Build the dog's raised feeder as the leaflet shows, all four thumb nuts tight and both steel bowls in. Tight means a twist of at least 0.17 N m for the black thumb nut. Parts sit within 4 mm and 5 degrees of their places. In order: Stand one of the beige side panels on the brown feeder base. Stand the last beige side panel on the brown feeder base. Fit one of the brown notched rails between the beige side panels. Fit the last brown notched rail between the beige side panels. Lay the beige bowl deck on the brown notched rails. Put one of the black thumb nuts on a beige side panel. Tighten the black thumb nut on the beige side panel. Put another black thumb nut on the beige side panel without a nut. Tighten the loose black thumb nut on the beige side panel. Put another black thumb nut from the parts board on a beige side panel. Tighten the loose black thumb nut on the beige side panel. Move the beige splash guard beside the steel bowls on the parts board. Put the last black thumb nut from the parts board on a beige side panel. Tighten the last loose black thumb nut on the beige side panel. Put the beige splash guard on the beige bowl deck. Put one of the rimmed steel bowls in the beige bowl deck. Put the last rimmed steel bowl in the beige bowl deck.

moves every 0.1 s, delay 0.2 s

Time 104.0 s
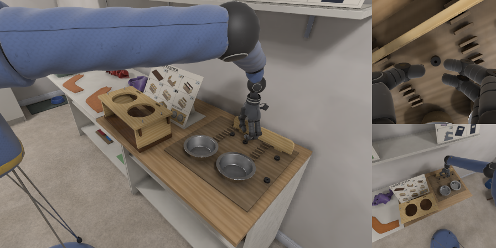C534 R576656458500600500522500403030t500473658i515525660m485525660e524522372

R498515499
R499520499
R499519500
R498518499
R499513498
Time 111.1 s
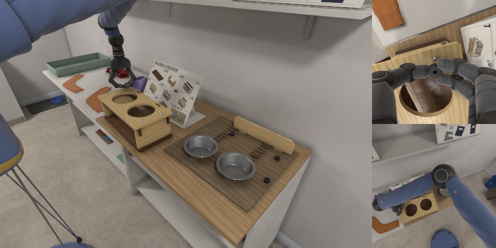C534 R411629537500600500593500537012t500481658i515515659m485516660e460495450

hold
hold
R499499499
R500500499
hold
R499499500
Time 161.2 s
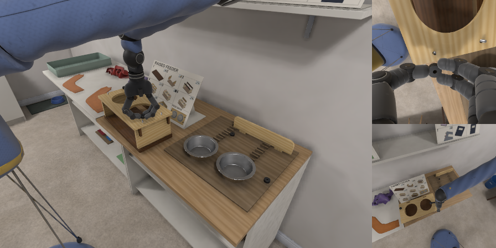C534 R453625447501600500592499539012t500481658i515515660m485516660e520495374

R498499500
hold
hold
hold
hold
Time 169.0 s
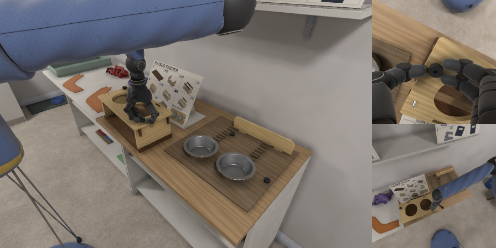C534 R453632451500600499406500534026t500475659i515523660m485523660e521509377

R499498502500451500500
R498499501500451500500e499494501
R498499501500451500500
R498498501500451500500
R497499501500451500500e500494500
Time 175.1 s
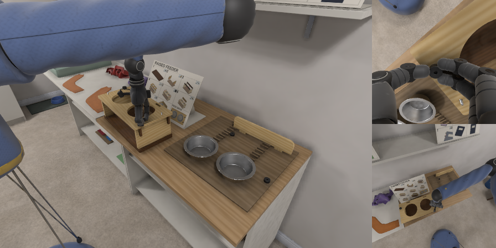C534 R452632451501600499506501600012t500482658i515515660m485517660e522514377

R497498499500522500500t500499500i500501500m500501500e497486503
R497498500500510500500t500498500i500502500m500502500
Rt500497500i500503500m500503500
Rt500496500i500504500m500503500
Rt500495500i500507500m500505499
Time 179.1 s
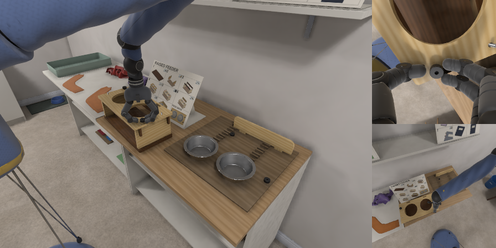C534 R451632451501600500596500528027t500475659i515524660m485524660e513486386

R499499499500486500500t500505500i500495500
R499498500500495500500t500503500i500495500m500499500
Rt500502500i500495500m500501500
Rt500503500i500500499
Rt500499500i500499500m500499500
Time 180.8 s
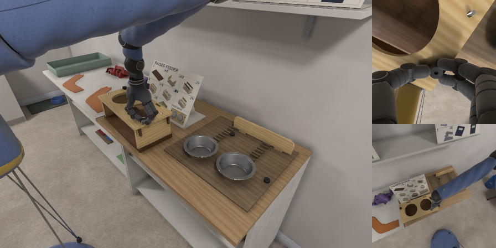C534 R452632452500600499587500450012t500482657i515515660m485519660e516494383

R499498500500549499500t500504499i500496499m500495498
R499499500501549500500e504509494
R499499500501549500500
R500498500500549500500
R500499500500549499500e504509495
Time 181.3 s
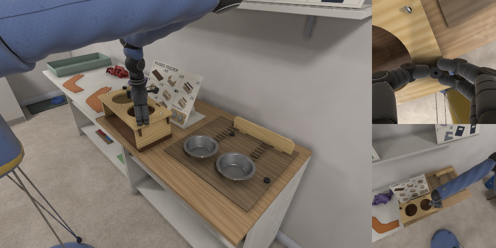C534 R452632452500600500515500401012t500482658i515515660m485518660e518499382

R500499500500549499500
R499498500500549499500e501500498
R499499500500548500500e500499499
R499499500500548500500
R500498499500549500500e502507496
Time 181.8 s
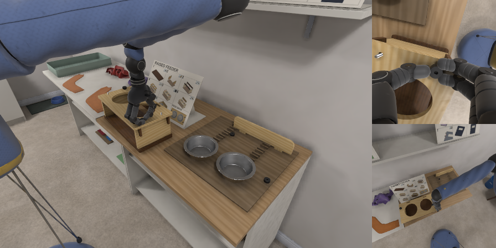C534 R453632452500600500432500427012t500482658i515515660m485519660e519502380

R500499499500549500500
R499499499500549500500e502507496
R499499499500549500500
R498498499500549499500
R498498499500549500500e502508496
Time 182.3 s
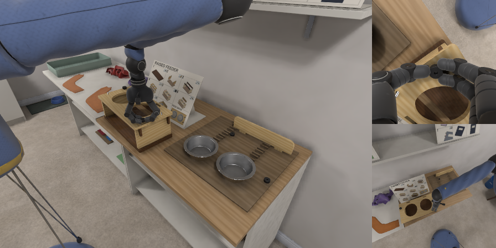C534 R453632451500600500400500507012t500482658i515515660m485519660e520504379

R498499499500549500500
R498499499500549500500e503507495
R498499499500549500500
R498499499500550500500
R498499499500549499500e503507496
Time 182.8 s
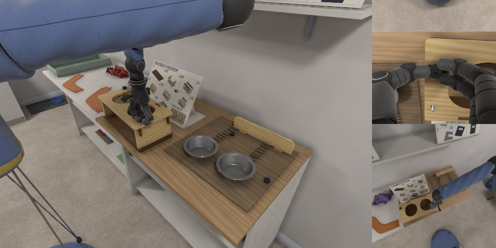C534 R453632451500600500443500582012t500482658i515515660m485519660e521507378

R498498499500549499500
R498498500500549500500e502505496
R498499500500540500500t500502499i500498499m500498499e501499498
R498499499500525500500t500499500i500501500m500501500e499488500
R498499499500512500500t500498500i500502500m500502500e498487501
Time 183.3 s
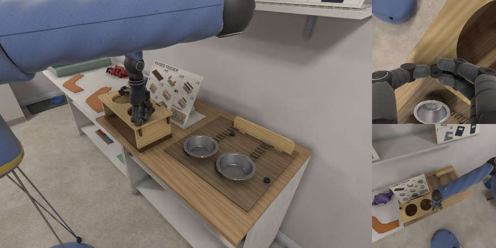C534 R452632451500600500530500595012t500482658i515515660m485518660e521511378

Rt500497500i500503500m500503500
Rt500496500i500504500m500504500
Rt500495500i500508500m500505500
Ri500508500
R499498500500493500500i500507500m500501500
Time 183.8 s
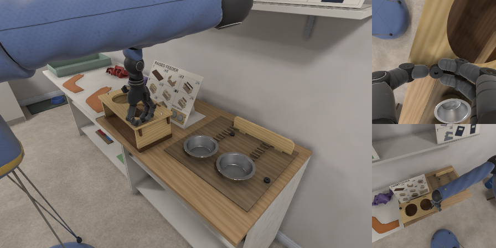C534 R452632451500600500552500586018t500479658i515517660m485522660e520506379

R499498500500474500500i500502500m500499500
R499498499500458500500i500499500e499495500
R500499499500452500500
R500499500500451500500e501493497
R500499500500451500500
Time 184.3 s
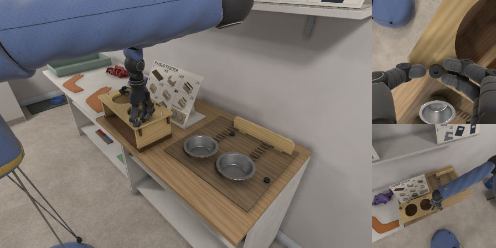C534 R452632450500600499520501598027t500475658i515525660m485524660e520505379

R500498500500450500500e499493499
R500499500500451500500
R500499501500451500500e499494500
R500498502500451500500
R499498501500451500500e497493503
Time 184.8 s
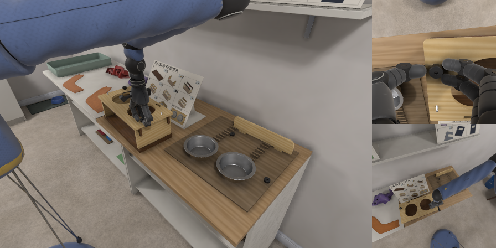C534 R453632451500600500436500577026t500475658i515524660m485524660e520502379

R499499501500451500500
R499498502500451500500
R499499501500451500500e497494503
R498499501500451500500
R498498501500451500500
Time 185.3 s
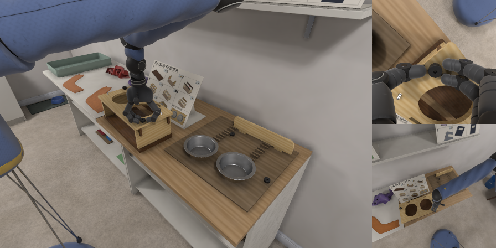C534 R453632451500600499400500497026t500475658i515524660m485524660e518498381

R498498501500451500500e498492501
R498499501500451500500
R497499501500451500500
R496498501500451500500e498493502
R497498500500451500500e497490502
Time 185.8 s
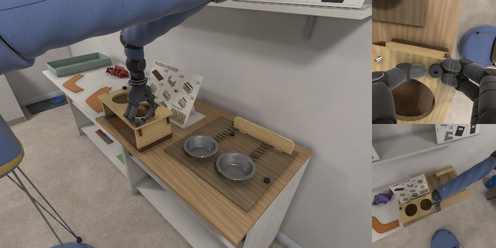C534 R453632452500600499440500420026t500475658i515524660m485524660e516493383

R497499499500451500500
R497499500500451500500e498495502
R497499499500451500500e497494503
R497498499500451500500
R497498499500451500500e498492500
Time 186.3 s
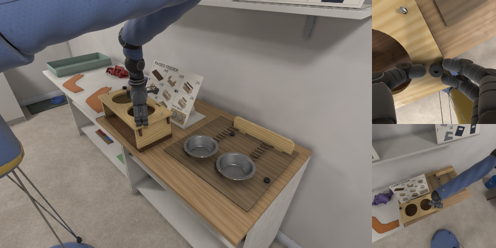C534 R452632452500600499526499403026t500475658i515524660m485524660e514489386

R498499498500451501500
R498499498500451500500e497492501
R498499498500451500500
R498498499500451500500e496491502
R498498498500451500500
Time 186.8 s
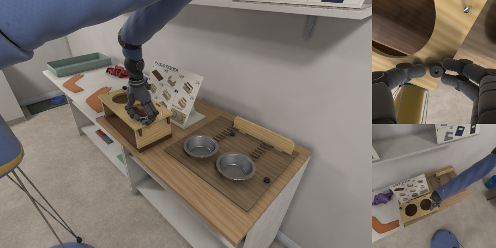C534 R452632452500600500592500460026t500475658i515524660m485524660e512484387

R499498498500451500500e497491500
R499499498500455500500t500505500i500495500m500495500
R499498499500468500500e504507496
R499499499500482500500i500495500m500495500e510515491
R500499499500492500500t500503500i500495500m500500499
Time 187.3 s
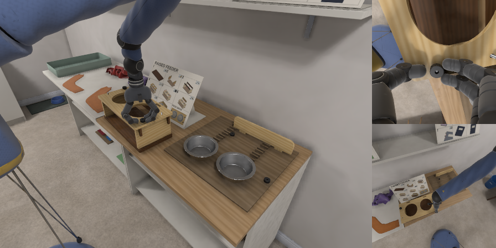C534 R451632451500600500589500546025t500476658i515523660m485523660e509479389

Ri500501500m500501500
Rt500503500i500501500
R497499500t500498500i500499499
R498499500t500500499i500497499m500498499
Rt500500499i500496499
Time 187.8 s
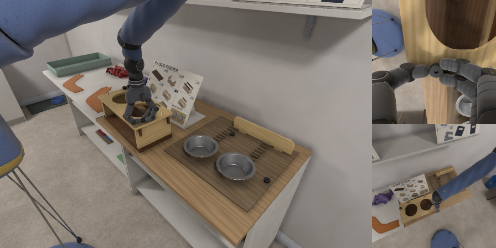C534 R452632451500600500580500561017t500481658i515520660m485521660e511482387

R499499500500513500500t500502499i500496499m500497499e511521491
R498499501500532500500t500502499i500496499m500497499e514530489
R498499500500545500500
R498499500500549500500t500502499
R497499501500550499500m500497499
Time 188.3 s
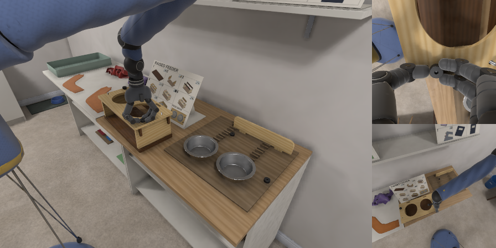C534 R452632451500600500591500542015t500481658i515517660m485520660e514488385

R498498501500550499500t500503499i500497499e503509498
R498499501500550500500t500503498i500496498m500496498
R499499501500549500500e504510496
R499498500500549500500t500504498i500495498m500495498
R499498500500549499500e503508497
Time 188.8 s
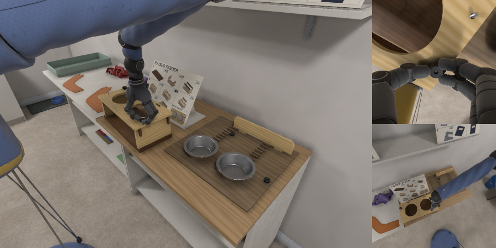C534 R452632452500600499589500455013t500482657i515516660m485519660e516494383

R499498500500549499500
R499498501500549499500e503508497
R500498500500550499500
R500498500501549499500e504507494
R500498500501549500500
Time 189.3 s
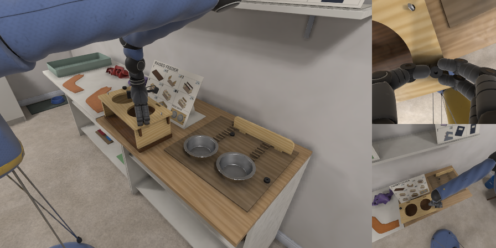C534 R452632452500600499520499402012t500482657i515515660m485518659e518498382

R500498500500549500500
R500498500500549500500e503507495
R499498500500548499500e501498498
R499498499500547499500e500498499
R499498499500547500500
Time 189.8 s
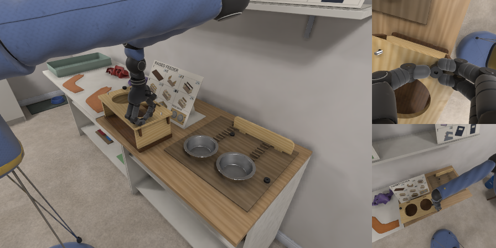C534 R453632452500600500436500423012t500482657i515515660m485519660e519502380

R499498499500549500500e503507495
R499498499500549500500
R499498499500549500500e503507495
R498498498500549500500
R498498498500550500500e502507496
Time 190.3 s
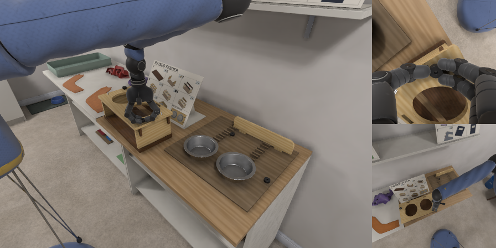C534 R453632451500600500400500501012t500482657i515515660m485519660e520503379

R498498499500550500500
R498498499500549500500
R498498499500549500500e502508496
R498498499500549500500
R498498499500549500500e501506497
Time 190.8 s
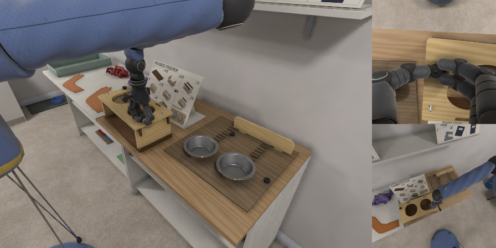C534 R453632451500600500439500579012t500482657i515515660m485519660e521507378

R497498499500549500500
R497498500500549500500
R497498500500544500500t500503499i500498499m500497499e500502500
R498498499500530500500t500501500i500499500m500499500e497489503
R498498499500516500500t500499500i500501500m500501500e497485502
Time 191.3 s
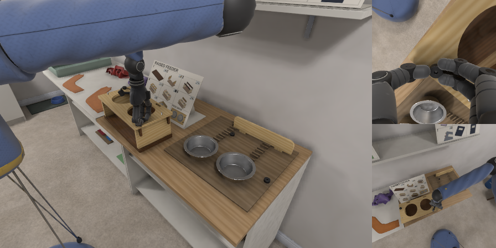C534 R452632451500600500524500597012t500482657i515515660m485519660e521511377

Rt500497500i500503500m500503500
Rt500496500i500504500m500504500
R499499499500500500500t500495500i500507500m500504500
R499499500i500507500m500504500
Rt500497501i500506500m500501500
